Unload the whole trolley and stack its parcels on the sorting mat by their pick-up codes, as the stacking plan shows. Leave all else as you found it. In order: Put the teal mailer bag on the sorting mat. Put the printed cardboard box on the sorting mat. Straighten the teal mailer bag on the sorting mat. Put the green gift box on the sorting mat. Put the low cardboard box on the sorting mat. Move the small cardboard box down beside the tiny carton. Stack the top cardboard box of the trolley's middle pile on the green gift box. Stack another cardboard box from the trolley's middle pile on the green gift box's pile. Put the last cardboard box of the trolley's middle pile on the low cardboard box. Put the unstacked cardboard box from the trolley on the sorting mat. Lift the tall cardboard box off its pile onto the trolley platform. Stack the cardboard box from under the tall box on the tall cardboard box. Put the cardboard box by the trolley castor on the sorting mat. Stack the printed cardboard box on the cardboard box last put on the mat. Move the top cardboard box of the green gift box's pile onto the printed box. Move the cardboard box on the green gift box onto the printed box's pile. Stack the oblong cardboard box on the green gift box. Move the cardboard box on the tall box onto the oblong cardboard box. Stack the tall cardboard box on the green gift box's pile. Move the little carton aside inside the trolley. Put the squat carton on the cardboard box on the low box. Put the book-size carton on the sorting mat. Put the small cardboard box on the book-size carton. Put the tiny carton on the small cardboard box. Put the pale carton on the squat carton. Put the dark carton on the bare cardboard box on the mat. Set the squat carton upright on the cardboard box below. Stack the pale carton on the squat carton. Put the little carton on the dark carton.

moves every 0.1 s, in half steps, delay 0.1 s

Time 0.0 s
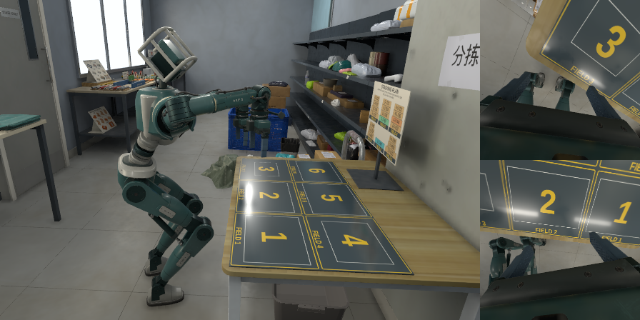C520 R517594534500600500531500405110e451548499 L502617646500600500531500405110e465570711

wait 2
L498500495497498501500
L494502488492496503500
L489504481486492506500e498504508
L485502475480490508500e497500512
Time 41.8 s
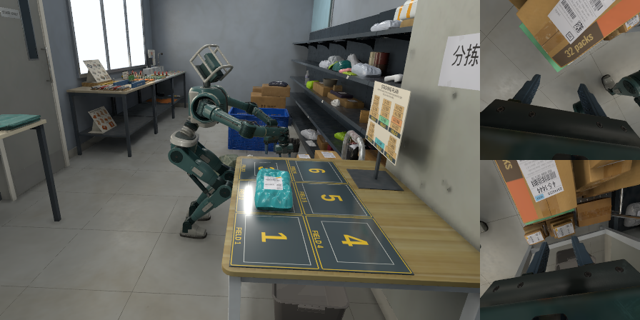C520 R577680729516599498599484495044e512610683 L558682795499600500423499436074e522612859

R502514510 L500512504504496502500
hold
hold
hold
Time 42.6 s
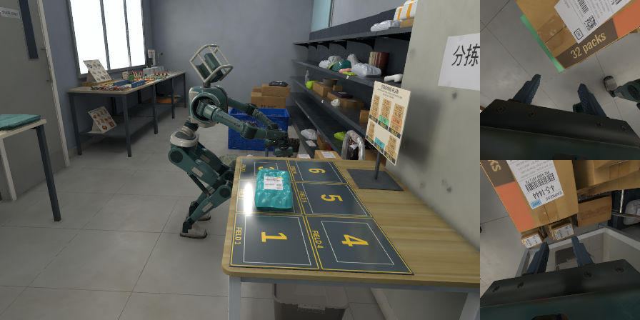C520 R578686731517598496598483496044e513613686 L558687795498600503426501433074e522614856

R513576504500494500500 L499576488500494500500
R510572503500496500500 L500572491500496500500
R506558501 L498558495
R504538502501498498500 L501538498
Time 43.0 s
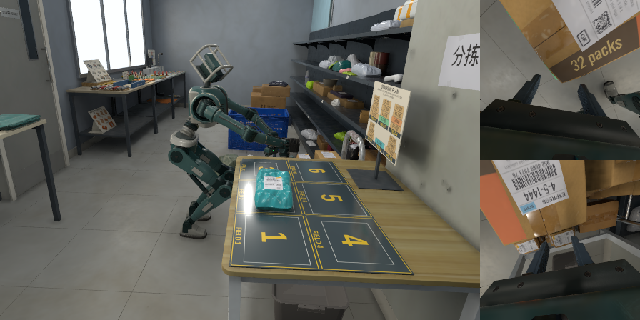C520 R581702732517599496599483500044e513619694 L558703793497600503429500429074e520622850

R499518511 L507520490
R497506521 L513506482
R496500522 L513500477
R494500522 L514498480
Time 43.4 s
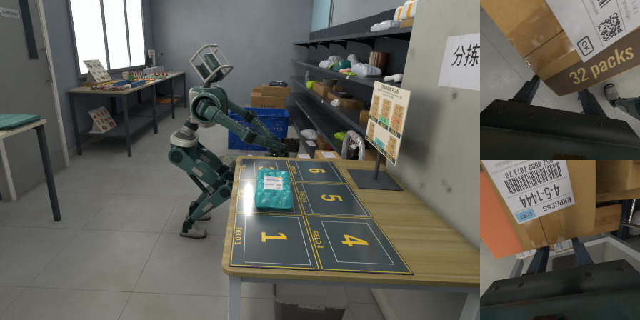C520 R580707735517598497598483501044e513622699 L560708790497600503430500429074e520625844

R497500521 L513500482
R497500525 L512498479498500499500e506494478
R494500526
hold
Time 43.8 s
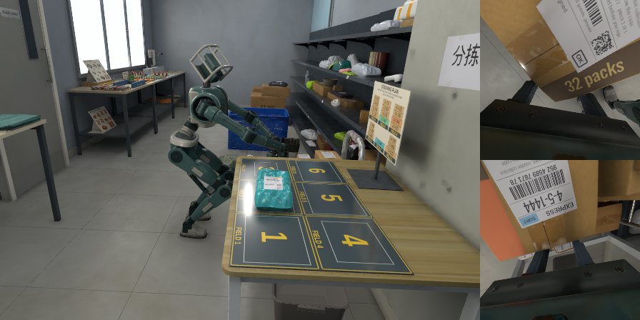C520 R580707735518598495598482500045e513622700 L562709789497600504431501427076e521625841

R495500524
hold
R495498524 L502494481498506499493
R494492526 L501490480
R492484530504496502500 L501480479
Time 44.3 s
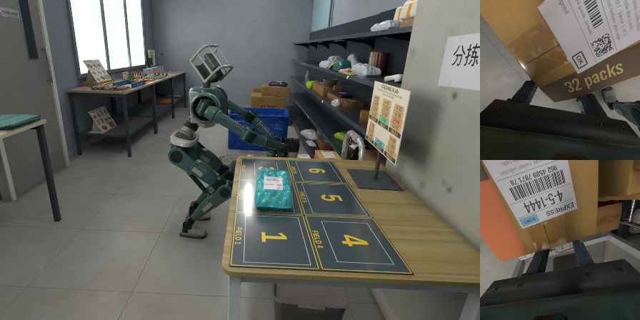C520 R580707735518598495598482499045e513622699 L562709789497600504432501427075e521624841

R492464536504498502500 L504462482496508498500
R488446543504500500500e510474489 L510442489496512498500
R483430549504504500500e511466486 L512426499496516498500
R478420554504508500500 L513414506498520499500
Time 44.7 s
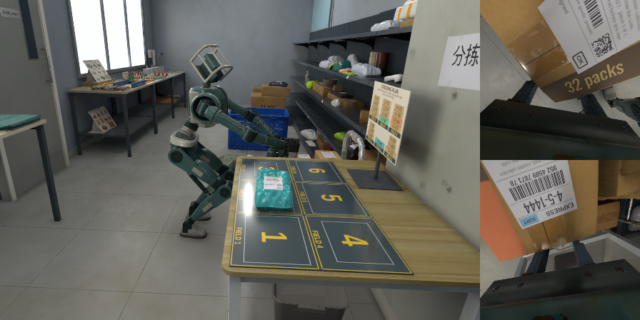C520 R580701737517598494598482497045e514619697 L563703790497600504430501429075e522622845

R475414561504512500500 L514408513497522501500
R474414563506514501500 L515410516496524500500
R474412563506514501500 L514408518496524500500e509450533
R474410563504514500500 L512406517497524501500e506448529
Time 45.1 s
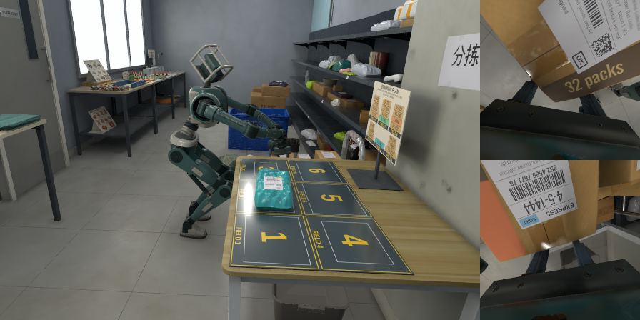C520 R575682744516598491597483483045e517611694 L566683799498600504420501439075e523610857

R476410564505514498500 L514406518498526499500e502454528
R478410565505514498500 L514410518496526500500e501454525
R476410564504516497500 L514410518497526501500
R476408564504516497500 L514406518497526501500
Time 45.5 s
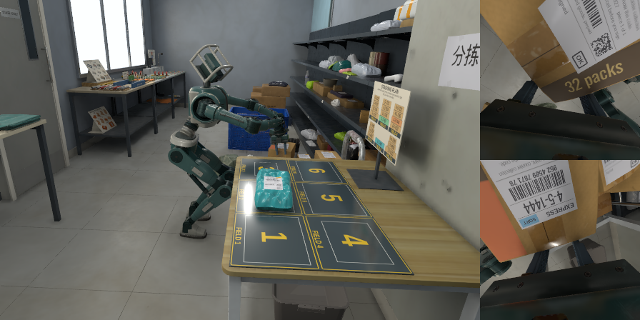C520 R571664752514598489593483469045e520603697 L569665808498600504412501452074e523600864

R476408564504516497500 L512408517497526501500
R479408563504516497500e517454539 L512408517497526501500
R480410564504516497500 L510410516497526501500
R480410564504516497500 L510412516497526501500
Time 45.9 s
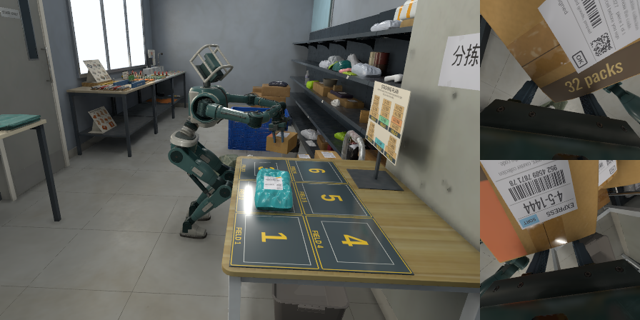C520 R566646761513598487588483455045e523595704 L573646816499600504406501466074e522592869

R480410564504516497500e511442547 L510412516497526501500
R481412562504516497500e506420547 L510412516498526499500e498456504
R483418558504516497500e502420547 L507418512498524499504e500456500
R487426554504514497500e496428545 L505426507500522500500
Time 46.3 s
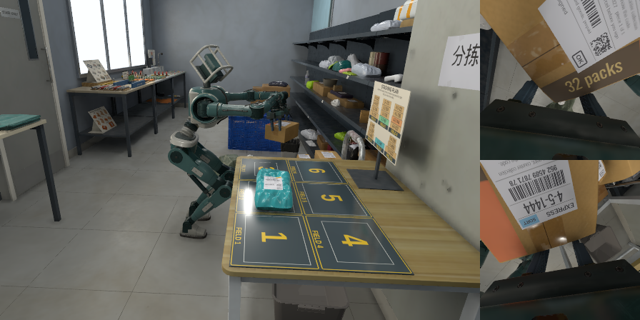C520 R562630770511598486581483444045e524585710 L576631823500600504402501478074e521586871

R493446543504510497500e495446538 L502448501499518502500
R495460533504506497500e496466527 L499462493499514502500
R499476524e498482519 L497476488500512500500
hold
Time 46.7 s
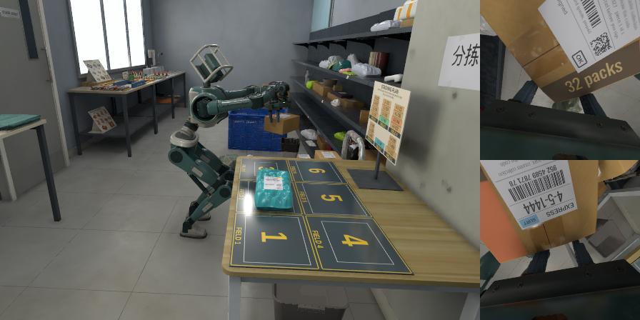C520 R560618776509598485576483437045e523573716 L578619828500600504401500487074e520580871

hold
hold
hold
B501498495
B502494485
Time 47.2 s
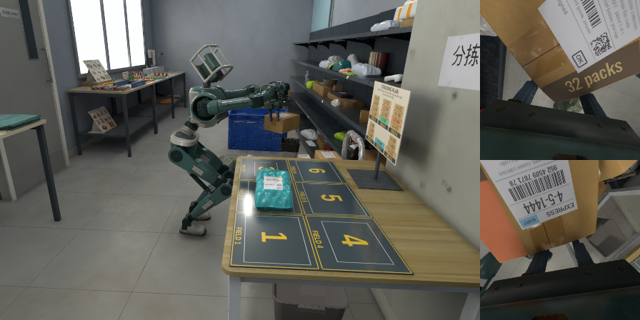C520 R560618776509598485576483437045e523573716 L579619828500600504401500488074e521580870

B504489475
B505484465
L493496479 B507481456
B508478448
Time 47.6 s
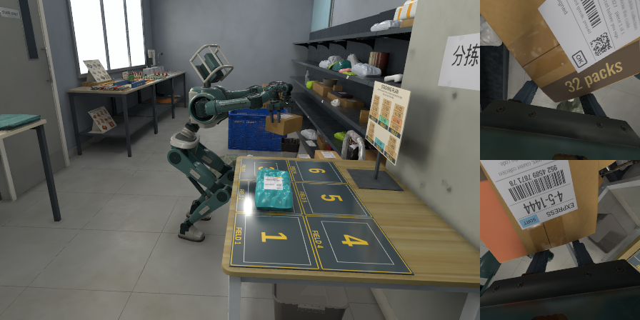C520 R561618760508598484570483431045e518573701 L584619810500600504400500496074e532580855

B509474441
B509471434
B510469428
B511468425
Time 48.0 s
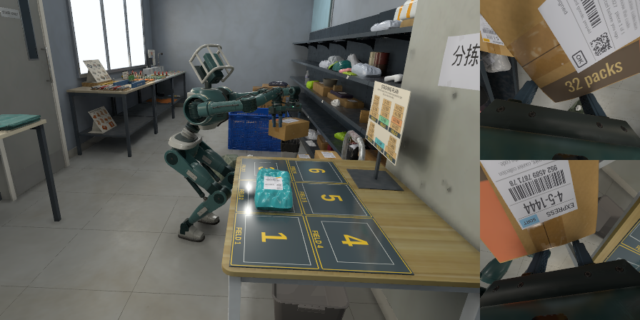C520 R559618730505598483558483420045e509573681 L591619776501600504401500513074e545580832

B511467422
B511466420
B511465421
B510466424
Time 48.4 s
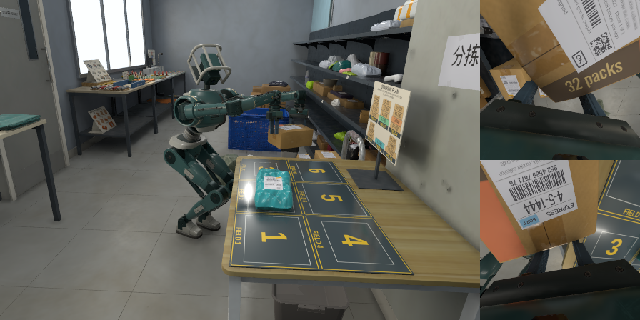C520 R549618688501598482537483409045e488573652 L590619725502600504407500536074e558580790

B510468425
B510470430
B509472435
B508475442
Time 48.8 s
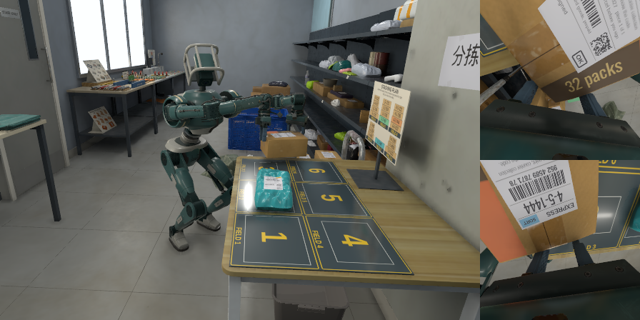C520 R529618651497598482516483403045e462573629 L577619678503600504417500556074e561580748

B507479450
B507483459
B505487469
B504491479
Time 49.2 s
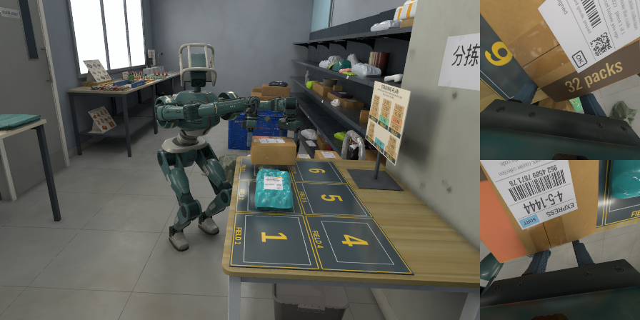C520 R509618626494598483499483401045e438573616 L561619645503600503428500569074e557580715

B502495489
hold
hold
L480496495
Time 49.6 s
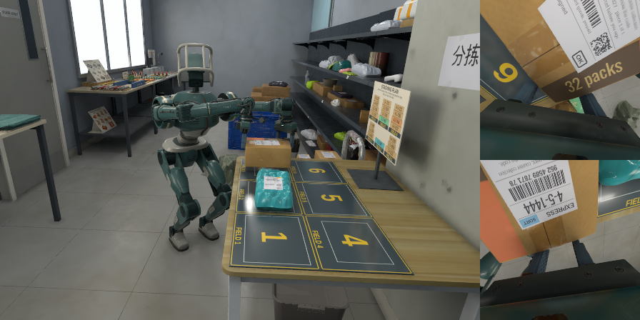C520 R505618622494598483496483401045e436573615 L558619639504600503430500571074e556580711

hold
hold
R515502505 L481502493
R518510504 L482512491
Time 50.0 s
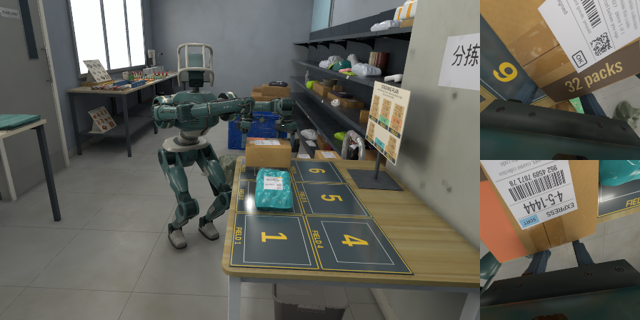C520 R505618623494598483496483402045e436573615 L558619640503600503430500571074e556580712

R518518504 L483520490499508502500
R518522504 L483522490
R518522504 L482522491
R515520505 L479522492
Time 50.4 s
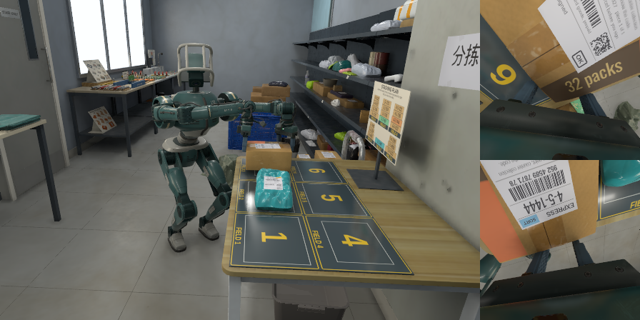C520 R506624622494598483496483402045e436576615 L559624639503600503430500571074e556583711

R514518507 L478518494
R514514507 L478514494
R514508507 L479510492
R513506506 L478506491
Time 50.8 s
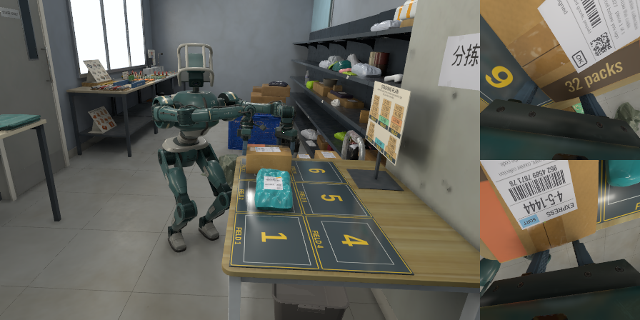C520 R506627622494598483497482402045e436578614 L559628639503600503429500571074e557585712

L478504491
R512506503
hold
hold
R506506505502500496540 L481500493500508500518
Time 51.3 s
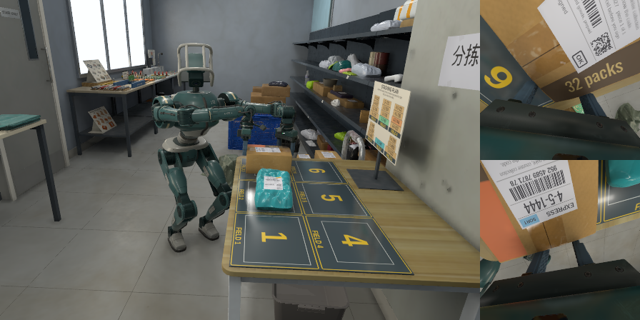C520 R507627622495598482497482402045e436578614 L559629639503600502429500571074e557585712

R500506504502500496540 L487500498
R490504502503498499540 L499498506
R484502497502498501539 L515498514
R481500498 L522498515500502500500
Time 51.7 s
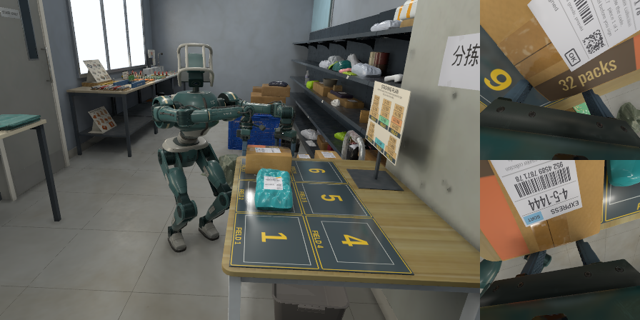C520 R506628623496598482496482402063e435579613 L559629639503600502431500573092e557585713

R485496499 L517498510
R491486500 L510486507
R497470501 L503470504
R501452503 L501452503
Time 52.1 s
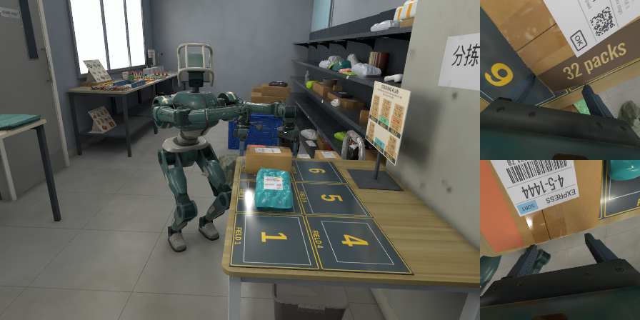C520 R503626622496598483497483402093e433578612 L562627642503600502432500573092e558585715

R504440506501500498500 L503440504499502502500
R509442518502498492500e501466507 L506440512497508507500
R514452531503496488500 L506450520495512511500
R520470545506494483500 L512470530492516516500e509488536
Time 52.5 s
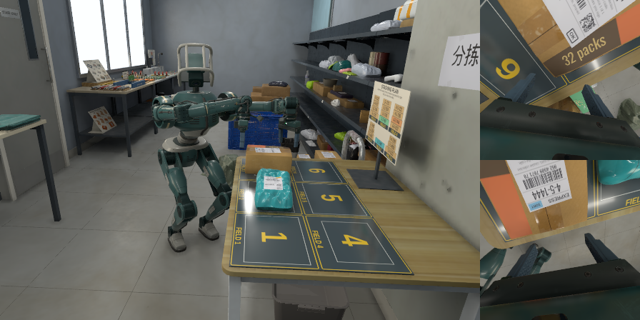C520 R504615624499599484497484401093e433572613 L563616643500600501434500575092e558580715

R529488556506494478500 L515486538490520520500e513500542
R530500561507494477500 L517496544491522522500e512512544
R530504566508492475500 L516500545491524524500
R530504566508492475500 L518502546489524523500
